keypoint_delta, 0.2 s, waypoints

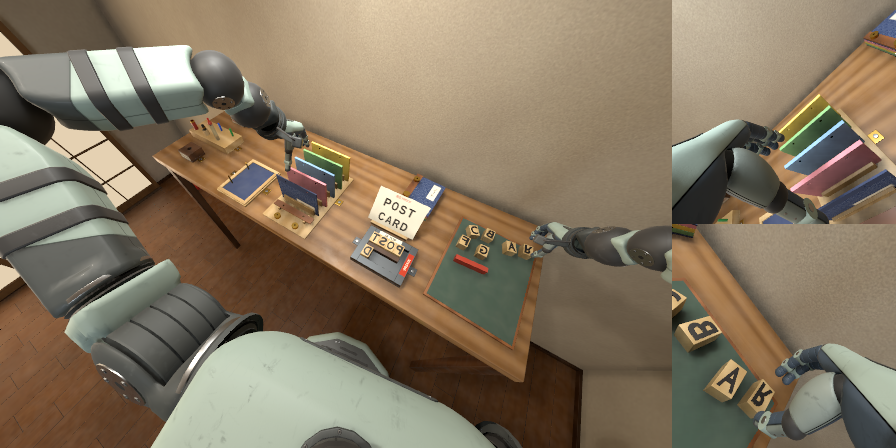R 533 536 274, 0 100 0, 49 0 87, 43, tips 12 12 104, 20 67 105, 5 68 106, -8 34 55. L -100 386 459, 0 100 0, -37 0 -93, 81, tips 13 10 103, 18 -89 104, 3 -89 105, -11 -90 102. Base. Camera 592, 0 84 54, 100 0 0

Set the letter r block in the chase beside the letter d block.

R501514500497500496501500504t500500500i500500500m500500500r500500500 L500500500 B500500500
